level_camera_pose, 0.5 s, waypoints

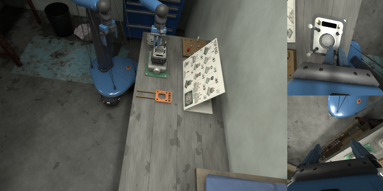R -154 853 930, 8 99 -6, 59 0 80, 94. L 156 877 932, -3 96 -26, -99 0 10, 16. Base. Camera 1046, 7 86 51, 100 -8 0
R462713483508599494559500580094 L539719483497596474401500510016 B500500500

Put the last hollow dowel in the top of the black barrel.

L546716496495598479403500524021
